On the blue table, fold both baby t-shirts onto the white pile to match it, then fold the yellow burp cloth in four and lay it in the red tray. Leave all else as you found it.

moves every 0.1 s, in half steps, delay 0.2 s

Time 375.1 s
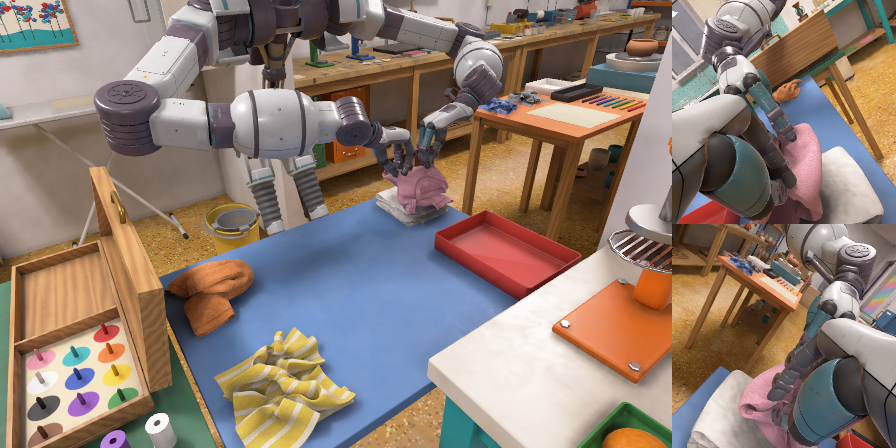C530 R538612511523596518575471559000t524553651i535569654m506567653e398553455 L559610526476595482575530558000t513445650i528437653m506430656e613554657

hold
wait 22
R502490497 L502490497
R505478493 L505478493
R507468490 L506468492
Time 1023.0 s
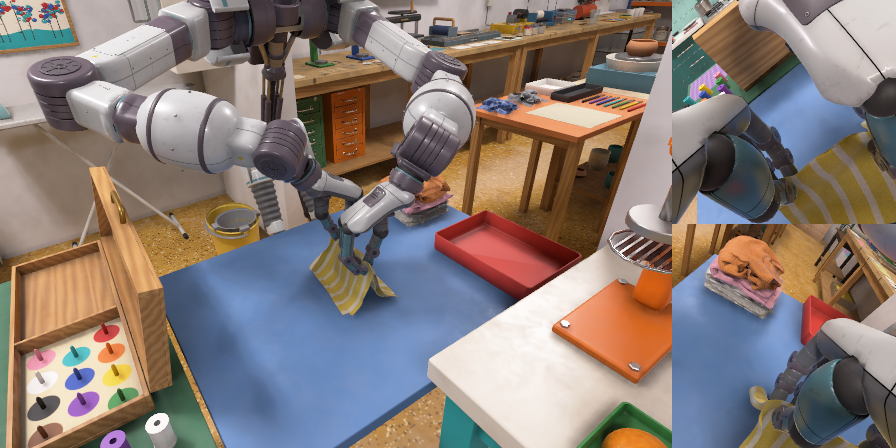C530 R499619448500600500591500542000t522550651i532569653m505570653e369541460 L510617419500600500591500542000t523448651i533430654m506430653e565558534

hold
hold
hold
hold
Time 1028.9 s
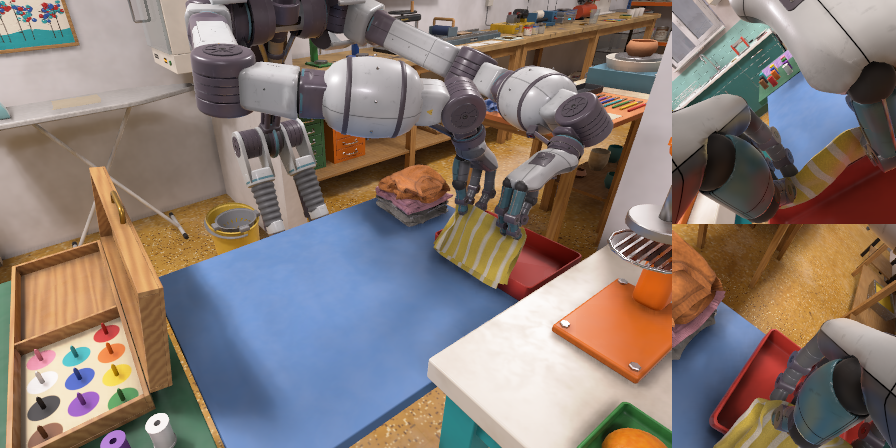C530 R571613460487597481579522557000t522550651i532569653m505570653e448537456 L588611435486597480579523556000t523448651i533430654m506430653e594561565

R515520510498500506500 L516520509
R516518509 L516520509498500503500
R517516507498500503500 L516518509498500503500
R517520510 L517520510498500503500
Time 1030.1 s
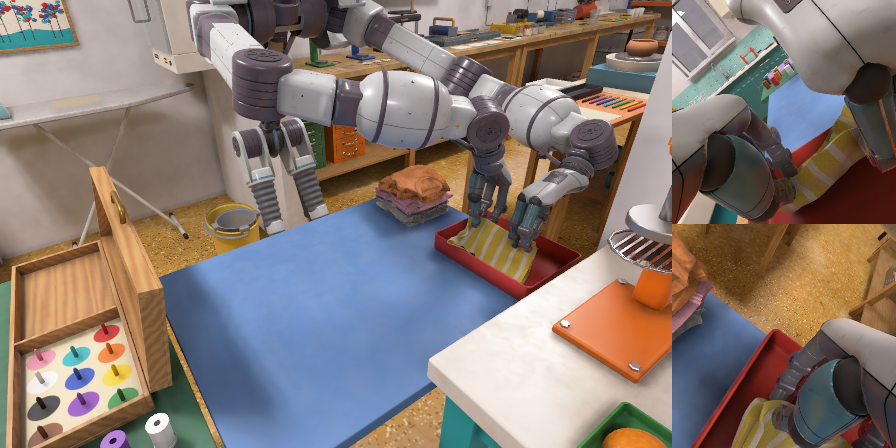C530 R581626465480595477578530556000t522550651i532569653m505570653e463541463 L598623440479595476578532555000t523448651i533430654m506430653e592567567

R511518508e517504507 L510516507
R510516507 L511516505
R510514507500500500500 L511516505
R508514506 L508514506
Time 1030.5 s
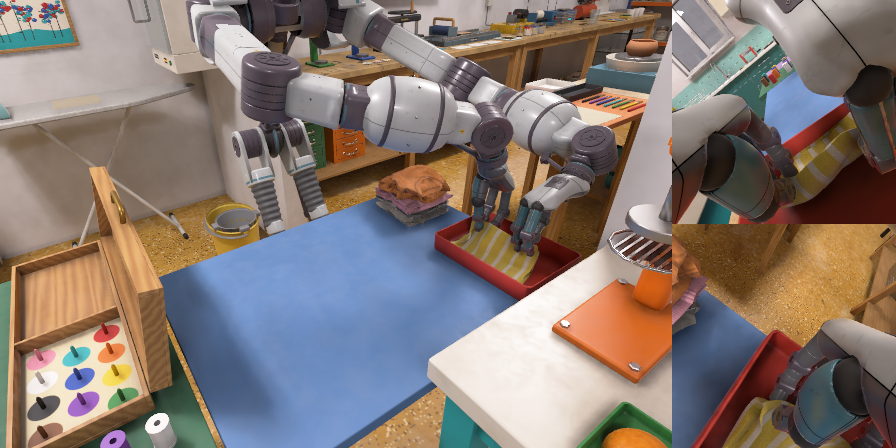C530 R584629467480595476577531555000t522550651i532569653m505570653e467543465 L600627442479595476577532555000t523448651i533430654m506430653e592569567

R508514506 L508514506500500500500
R507512505 L508512506
R507510505 L507510505
R503506502
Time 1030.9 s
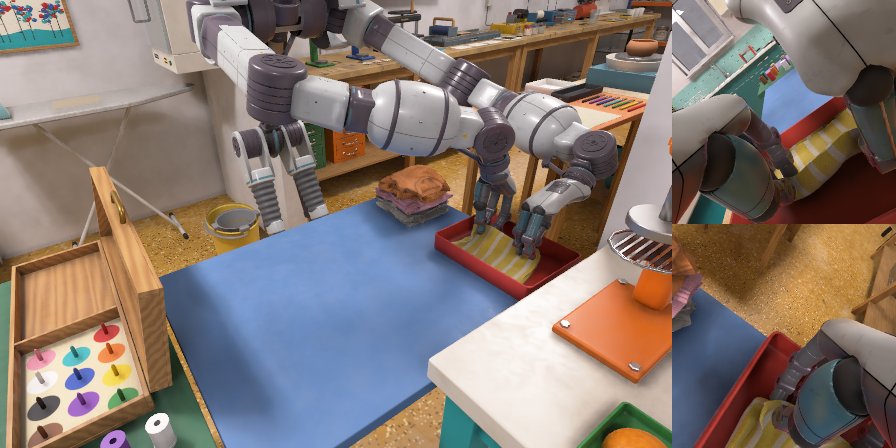C530 R586632469479595476577531555000t522550651i532569653m505570653e469544466 L602630443479595476578532555000t523448651i533430654m506430653e591569566

R502502501
hold
hold
R502502501t503528488i497482493m501491496 L502502501t503474488i496518492
Rt503524490i497484494m501492497 L503504502t502477490i496516493m500507497
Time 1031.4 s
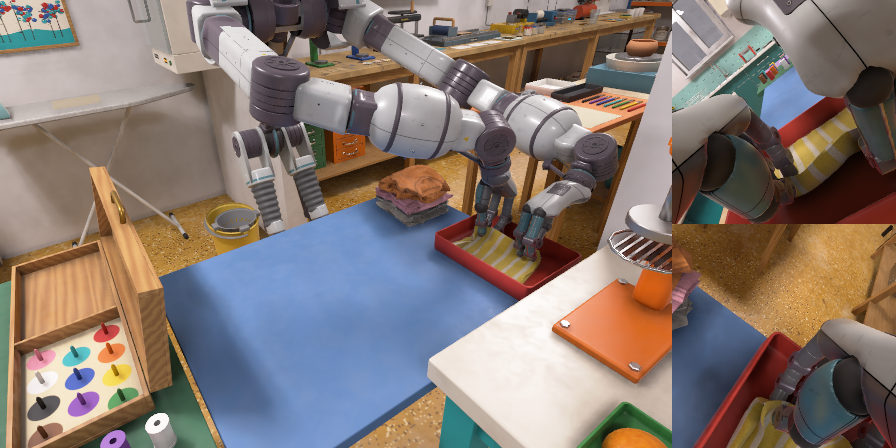C530 R586634469479595476577531555000t522550651i532569653m505570653e470545467 L603632444479595476578532555000t523448651i533430654m506430653e591570566

R503504502t502518494i497488496m501494498 L503504502t502484494i497512496m500505499
Rt501504499i499497499m500499500 Lt501498499i500504499m500500501
R503502502t500494501i500504501m500504501 L502502501t500508502i501497501m500496501
Ri500502501m500503501 L503502502t500508502i501498501m500497501
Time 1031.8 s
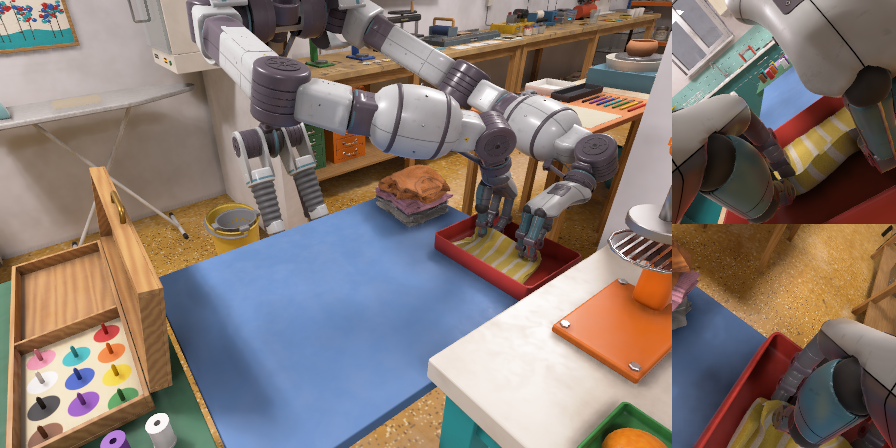C530 R587634469480595476577531555000t521549652i530569654m506569654e470546467 L604632444479595476578532555000t521449651i529430654m505430654e591570566

R503500502t500491501i500506500m500506500 Lt500511502i500494501m500495501
Rt500496501i500502500m500502500 L502500501t500505500i500498500m500499500
R503500502t500496500i500504500m500504500 L503500502t500504500i500496500m500497500
Rt500499500i500502500m500501500 Lt500499500i500500499m500500499
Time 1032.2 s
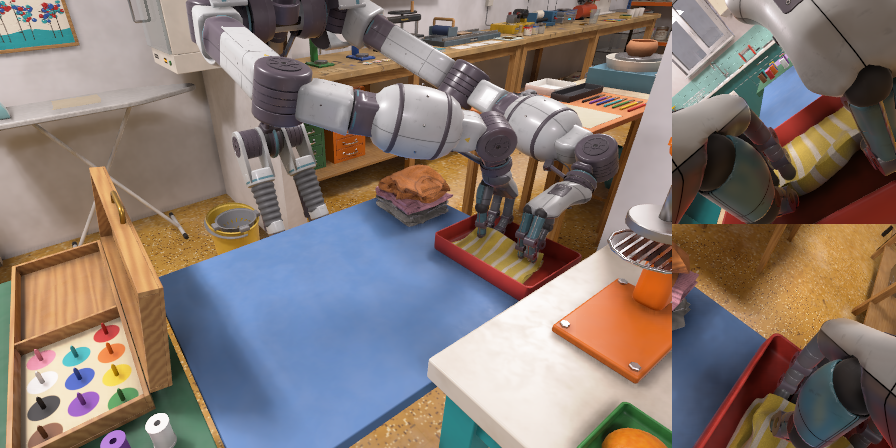C530 R587635470480595476577531555011t521542653i530574654m506574654e471546468 L604632445479595476578532555012t521458654i530426655m506426655e591570566

R503500502t500497500i500503500m500503500 L503500502t500503500i500497500m500497500
Rt500499500i500501500m500502500 Lt500501500i500499500m500498500
R503500502t500497500i500503500m500504500 L503498502t500504500i500496500m500496500
R503500502m500504500 L503498502
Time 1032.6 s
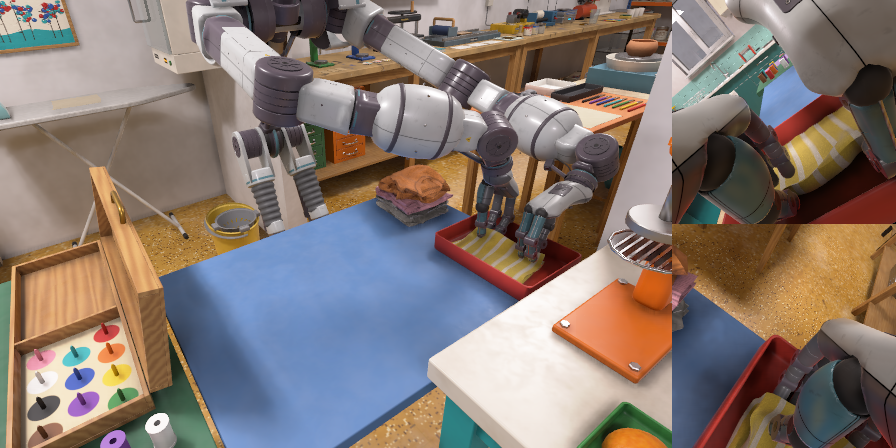C530 R588634470480595476577531555016t521539653i530577654m506576654e472546468 L605632445479595476578532555016t521460653i530424654m506424654e591570566

Li500498500
hold
hold
hold
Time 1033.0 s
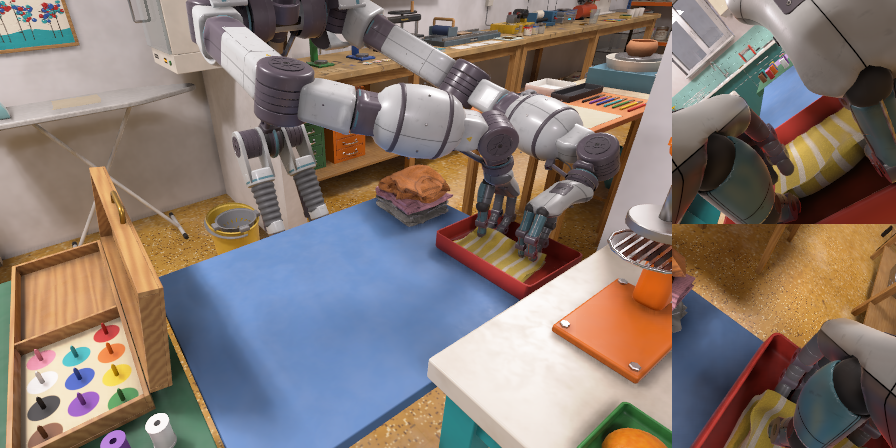C530 R589634471480595476577531555022t521537653i530579654m506580654e472546468 L605632445479595476578532555022t521463653i530421654m505421654e591570567

hold
R500498500502500497500 L503500500501500498500
R500498500506500492500m501500501 L503498500502500497500e507488500
R500498497508500489500 L502496501505500493500
R498496499509500487500m500499500 L502496501506500492500t500501500i500499500m500499500
R499494502510500485500 L502496501506500492500
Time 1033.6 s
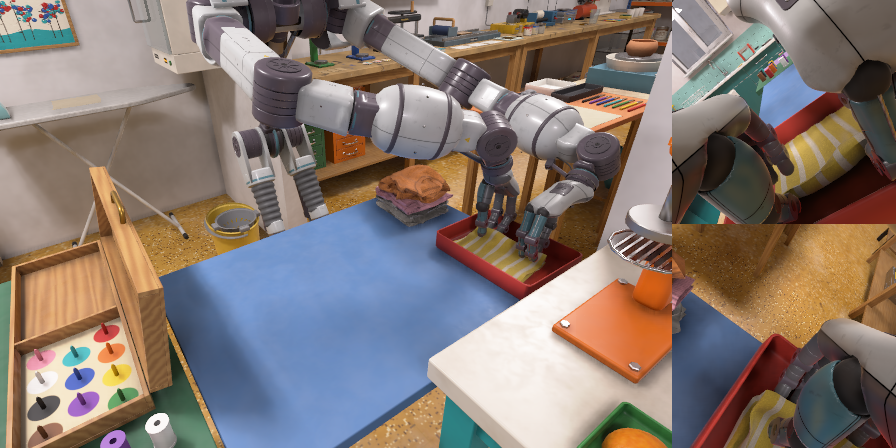C530 R589634471482596478578527556022t521537653i530579654m506581654e470547468 L605632445480595476578530555022t521463653i530421654m505421654e592569567

R500492500510500485500t500499500i500501500e469512488 L503494502505500493500
R500490500510500485500e469510488 L503488502506500492500
R501484498510500483500 L505486503507500490500t500501500i500499500m500499500
R500478500510500483500m500501500 L503476502506500492500
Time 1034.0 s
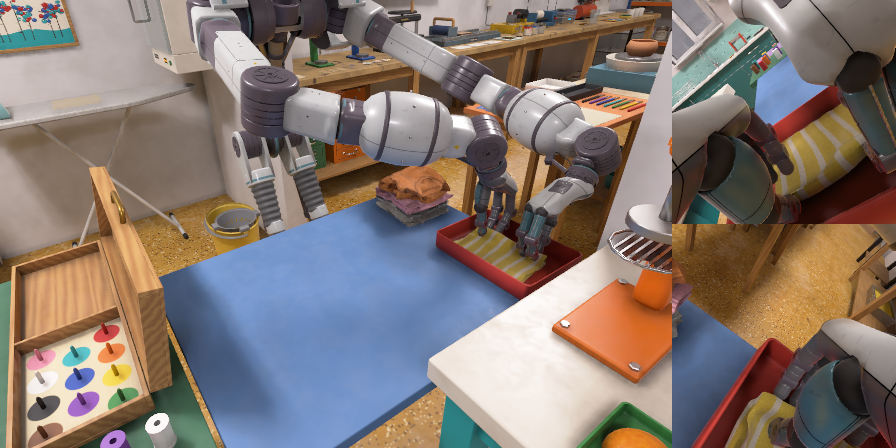C530 R589633471492599485580515557022t521537653i530579654m506580655e464550465 L606631446485597480579524556024t521464653i530420654m505420654e593567568

R498470499510500485500t501498500i500501500m500502500 L502468501506500492500t500502500i500499500m500498500
R498462499508500489500 L500460500505502493500i500499500
R497460498505500493500i500502500 L500458500503502495500i500499500
R497460500503502495500t500498500m500501500 L500458500502500497500i500499500
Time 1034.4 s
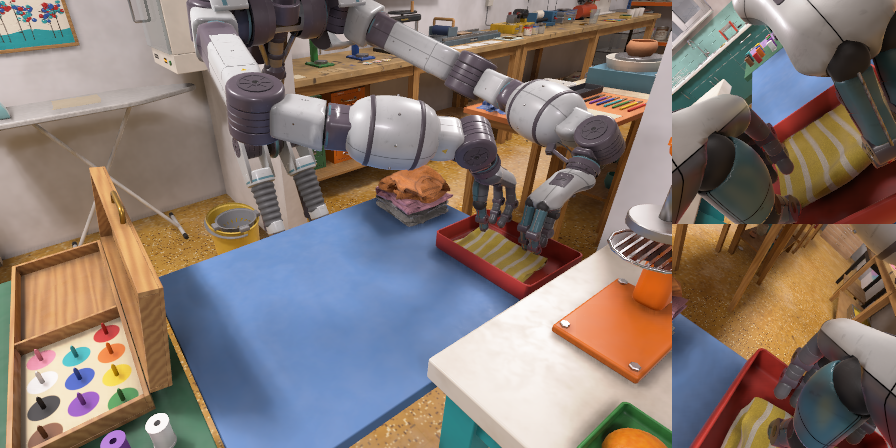C530 R590628471504600492581502558024t521536653i530580654m506581655e457553463 L607627446492598485581516557026t521465653i530419654m505419654e596563569

R497458498504504498500i500502500m500501500e488478489 L500460500502500497500t501501500i500498500m500499500
R492460497502506501500m500501500e488472489 L500462503
R489462495500508503500t500498500i500502500m500502500e486472488 L499462502t500502500m500499500
R485466494502508501500t500499500e479476488 L501466506m500499500
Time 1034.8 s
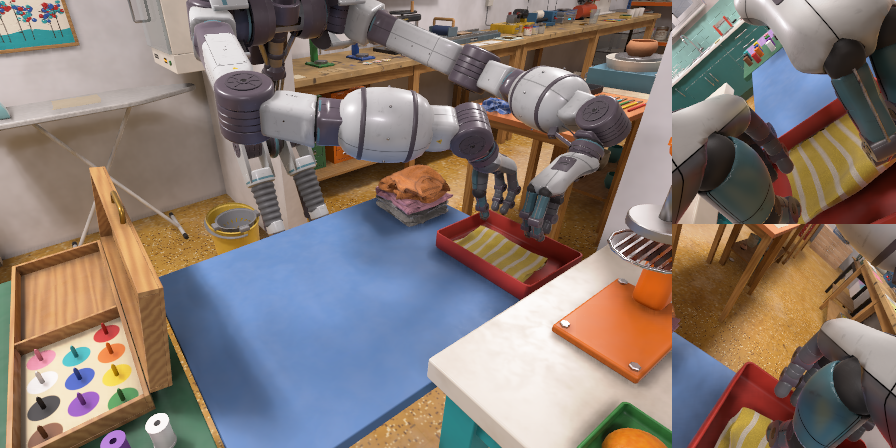C530 R589620471508600495582497557028t521533653i530582654m506582655e454550461 L607618447495599487581512557028t521466653i530418654m505418654e598559570

R481468492502508501500t500498500 L500470507t500502500i500499500m500498500
R477466491500508503500t500499500m500501500 L501468508
R473472493502506504500t500498500i500501500m500501500 L500472510i500498500
R473472490500506503500t500499500 L502474511t500501500
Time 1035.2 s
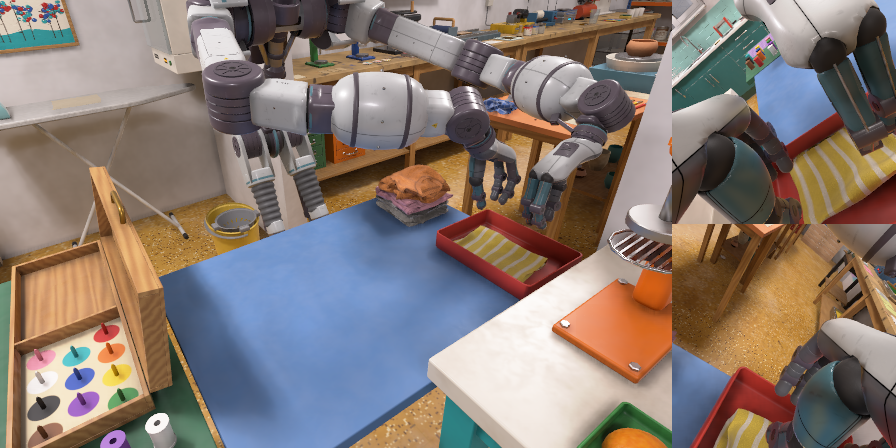C530 R586612469506600495586497552031t521532653i530584655m506584655e449545458 L607610448495599487582511557031t521468653i530416654m505416654e600556572

R472474488502508501500t500499500i500501500m500501500 L502476511t500501500m500499500e515486518
R471478489502508501500i500501500 L499480512e513488516
R471482489500506503500t500499500i500501500m500501500 L501482513t500501500i500499500
R475480490500504503500 L500482510
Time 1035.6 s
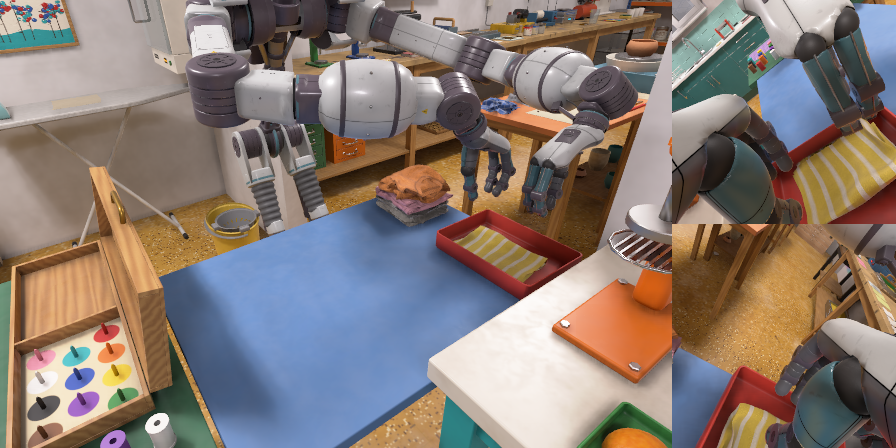C530 R580606467504600495588498547033t521531653i530585655m506585655e443541455 L607605450495599487582512557034t521469653i530415654m505415654e603554575

R476486493502504501500 L503488510
R486494495 L501494506
R495498497
R500500500
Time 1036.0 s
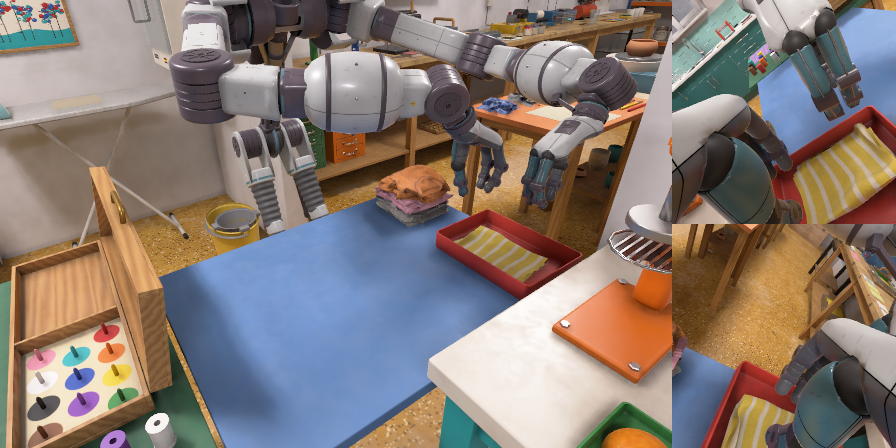C530 R574602465503600496590499544035t521530653i530586655m506586655e437538454 L607601453495599487582511557035t521470653i530414654m505414654e605553578

hold
R498498499t500498500i500502500m500502500 L500498500t500502500i500499500m500498500
R491492499 L501492506501498498500
R482486497502502501500e485484494 L501484513
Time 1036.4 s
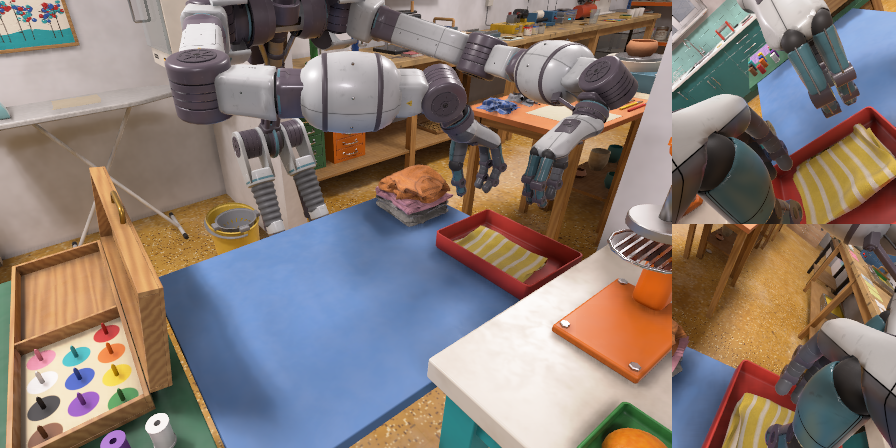C530 R574602465503600496590499543035t521530653i530586655m506586655e437538453 L608601453495599487582512557035t521470653i530414654m505414654e605553578

R475480494t500496500i500503500m500503500 L505478518502498497500t500504500i500497500m500497500
R471476492499502502500t500498500i500501500m500501500 L505474521504498498500t500502500i500498500m500499500
R467474491499504502500t500495500i500504500m500504500 L504472522504498498500t500505500i500495500m500496500
R464472492502504501500t501499500i500501500m500501500 L504470525504498498500t501501500i500499500m501499500
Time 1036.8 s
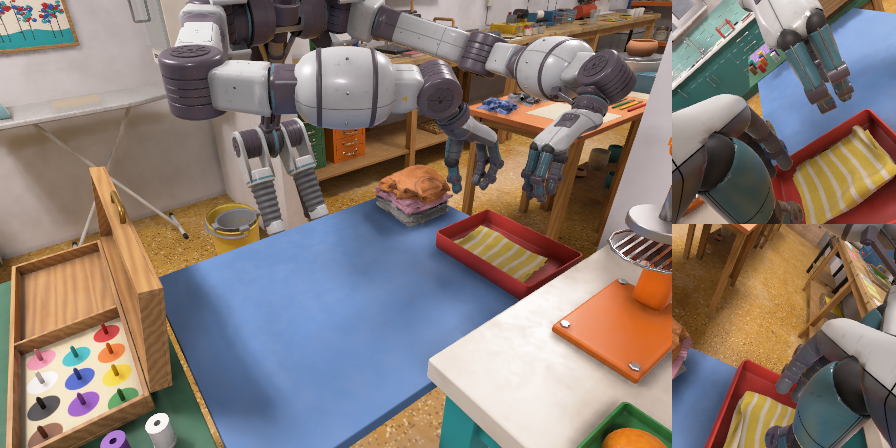C530 R571599464503600496591499542040t521528653i530588655m506588655e433536452 L608598455497599488581510558039t521472653i530412655m505412654e607552581

R460472491502504501500t501496500i500504500m500504500 L506468529505496496500t501504500i500496500m501496500
R458472490502504501500t500499500i500501500m500501500 L504466530505496496500t500501500i500499500m500499500
R454472489502504501500t500496500i500504500m500504500 L504468532505496496500t500504500i500496500m500495500e516476529
R451474490502504501500t500499500i500501500m500501500 L506472533505496496500t500501500i500499500m500499500
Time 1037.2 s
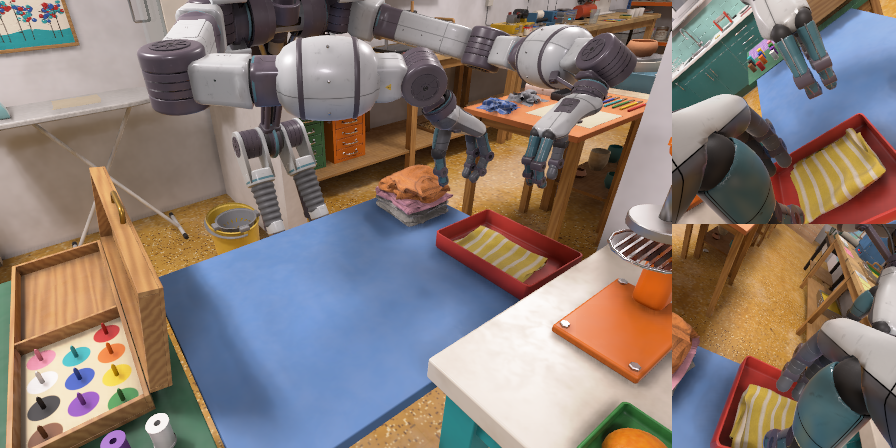C530 R563593462502600496592500540046t521525653i530591655m506591655e426533451 L609592460499600491580506560046t521475653i530409655m506409654e610549586

R448476488502504501500t500496500i500504500m500504500e448482497 L506474536505496496500t500504500i500496500m500496500
R445482488502504501500t500499500i500501500m500501500e445484498 L504478540504496498500t500501500i500499500m500499500
R442482488502506501500t500495500i500504500m500504500e441486500 L503478541503496500500t500505500i499496500m500496500
R441486490502508501500t500499500i500501500m500501500e440490502 L504480542503496502500t500501500i499499500m500499500
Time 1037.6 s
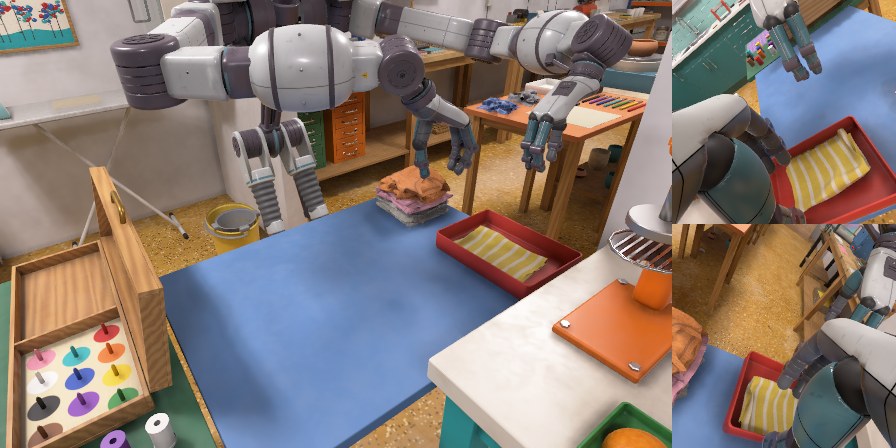C530 R552588460502600497593500537052t521522653i530594655m506594655e415530450 L610586468503600494578501562052t521478653i530406655m506405654e613544593

R439484489502508501500t500496500i500504500m500504499e441490505 L503478544502496501500t500505500i500496500m500496500
R436486489502508501500t500499500i500501500m500501499e439490506 L502482546502496501500t500501500i500499500m500499500
R436484489502508501500t500496500i500504500m500504500 L502482546502496501500t500504500i500496500m500496500
R436488489502508501500t500499500i500501500m500501500 L503484548502494504500t500501500i500499500m500499500
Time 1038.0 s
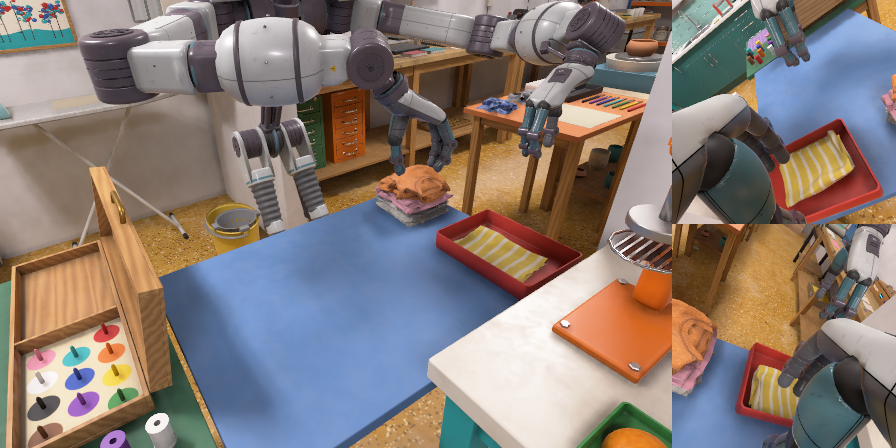C530 R540585457501600497595500532058t521519653i530597655m506598655e402527451 L611581477503600496576500565058t521481653i530403655m506402655e616542602

R436486489502506501500t500496500i500504500m500504500 L503484548t500504500i500496500m500496500
R435488491502506501500t500499500i499501500m500501500 L503486548502496501500t500501500i500499500m500499500
R434490490502508501500t500495500i499504500m500504500e437488517 L501486547502496501500t500504500i500496500m500496500
R434490490500508503500t500499500i500501500m500501500 L501486547503494502500t500501500i500499500m500499500
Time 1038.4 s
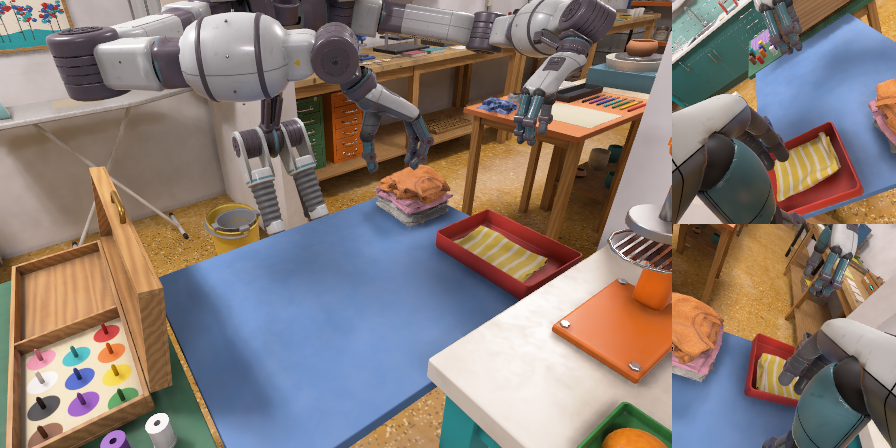C530 R526581455501600498596499527064t521516653i530600655m505601654e387526453 L611577487502600497574501568064t521484653i530400655m506399655e618541613

R435490491502508501500t500496500i500504500m500504500 L498488548t500505500i500496500m500496500
R436494494502508501500t500499500i500501500m500501500 L498492548502496501500t500501500i500499500m500499500
R439494493502506501500t500496500i500504500m500504500 L499490546502496501500t500504500i500496500m500496500
R441494493502506501500t501499500i500501500m500501500 L499490543502496501500t501501500i500499500m500499500e503486548
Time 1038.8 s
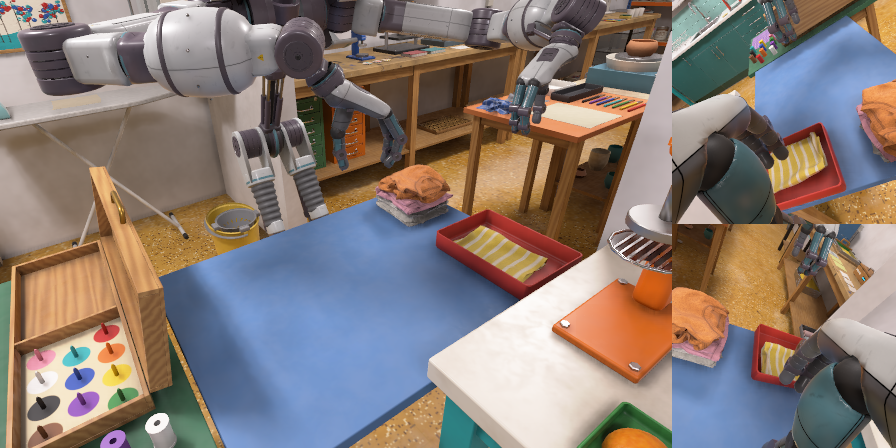C530 R512579453501600499598500521070t521513653i530603655m505604654e373524457 L611575498502600498571500570070t521487653i530397655m506396655e619540623

R441496493502506501500t501496500i500504500m500504500 L497494542502496501500t501505500i500496500m500496500
R443496494500506503500t500499500i500501500m500501500e448490525 L498496540502496501500t500502500i500499500m500499500
R447496495500506503500t500495500i500504500m500504500e454488524 L498496538500496503500t500505500i500496500m500496500
R453498497502506501500t500499500i500501500m500501500 L498496538500496503500t500501500i500499500m500499500
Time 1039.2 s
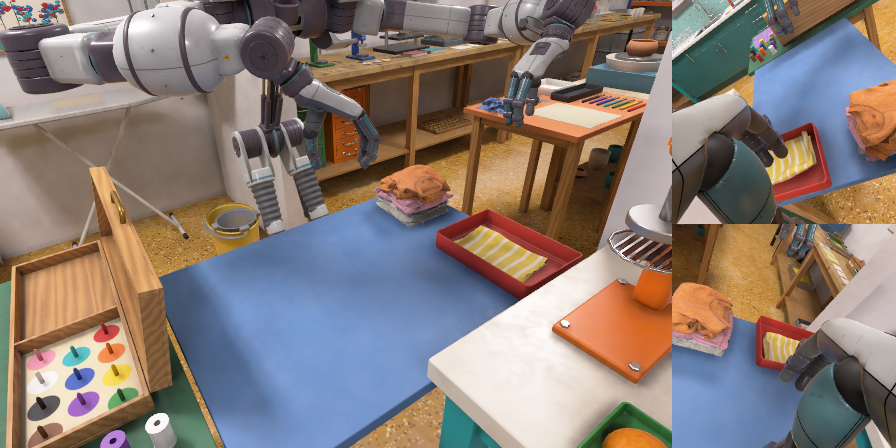C530 R500578452500600499599500516075t521511653i530606655m505606654e361524462 L611573506502600498569500572075t521490653i530394655m506394654e620537634

R456500496502504501500t500496500i500504500m500504500 L497500535t500504500i500495500m500496500
R460498494502504501500t500499500i500501500m500501500 L498498530502498501500t500501500i500498500m500498500
R466500496502504501500t500495500i500504500m500504500 L497500525502498501500t500505500i500495500m500495500
R472502498t500493500i500506500m501506500 L498500520502498501500t500507500i500494500m500493500
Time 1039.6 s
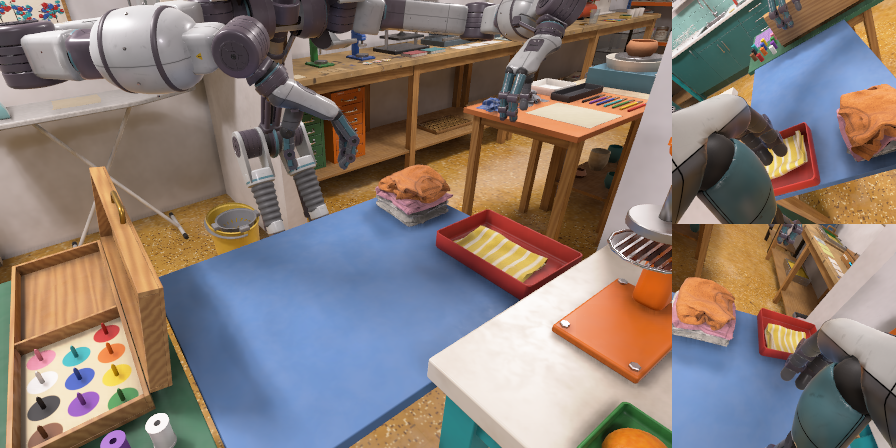C530 R488577451500600500599500512081t521507653i530609655m505609654e351523467 L610572515501600499567501574083t521494653i530390655m506391654e619536642

R484500498t500490500i500510500m501510500 L499500512t500510500i500491500m500490500
Rt500489500i500511500m500511500 Lt500511500i500490500m500489500
R500500500t500489499i500509500m500511500 Lt500511499m500489500
Rt500490499i500506500m500510500 Lt500509499i500494500m500491500
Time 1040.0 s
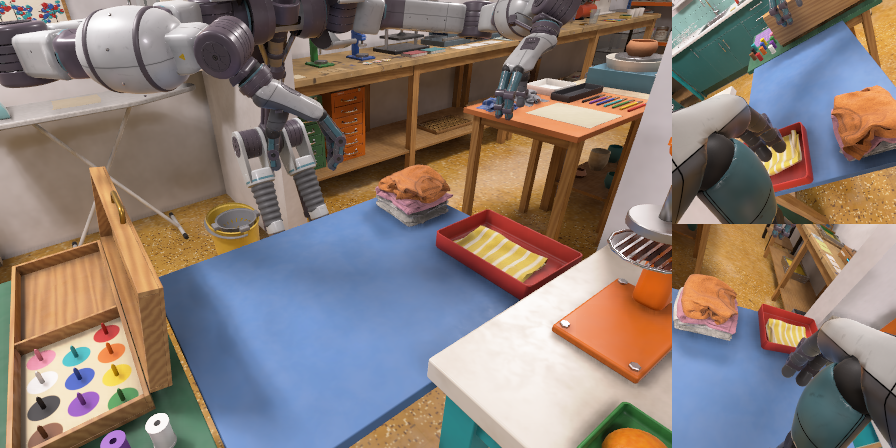C530 R482577450500600500599500510096t521500653i530616655m506616654e346523470 L610572520500600499566500575098t521501653i530383655m506383655e619535647

Ri500506499 Li500494499
hold
hold
hold
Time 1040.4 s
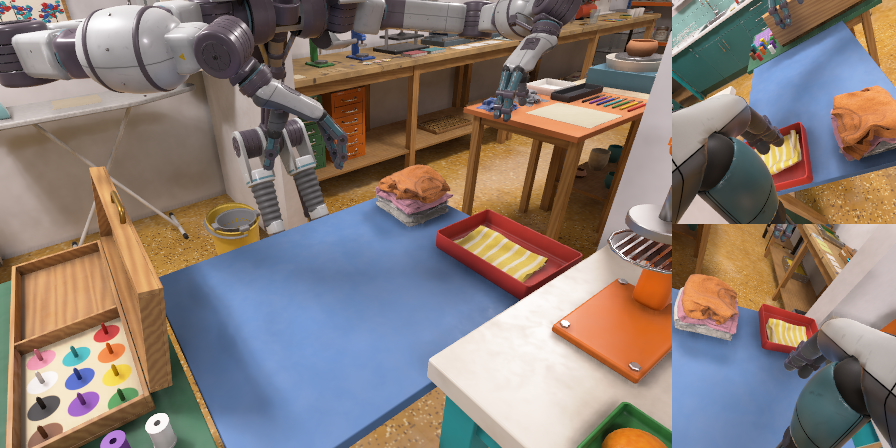C530 R482577450499600500599501510119t521486652i530627654m506629654e346523470 L610572520500600500566500575119t521513652i530372654m506371655e619535646

hold
hold
hold
hold
